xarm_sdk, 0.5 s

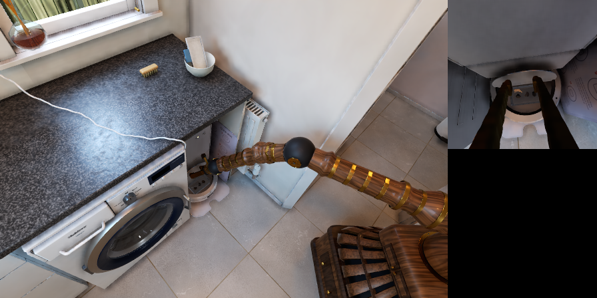R 1069 -621 218, 37 -36 -86, -71 -71 0, 64. Camera 1001 256 1712, -6 -59 -81, -100 -2 9
arm.set_servo_cartesian([1069.5, -620.7, 218.3, -179.8, -31.1, -45.1])
arm.set_gripper_position(391)

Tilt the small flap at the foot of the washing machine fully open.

arm.set_servo_cartesian([1042.6, -545.5, 224.7, -180.0, -31.0, -45.2])
